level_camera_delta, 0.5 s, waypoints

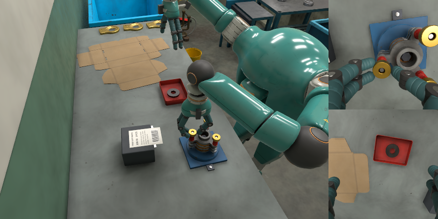R 17 443 874, 0 100 0, 41 0 -91, 126, tips 0 -75 146, 12 74 147, -12 74 147. L 90 595 504, -1 100 -1, 100 1 5, 23, tips 0 20 145, 12 -20 147, -12 -20 147. Base. Camera 715, -1 70 72, 100 1 0

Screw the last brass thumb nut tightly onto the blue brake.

R500500500 L499501502500369501509t500505501i500495500m500496500 B500500500
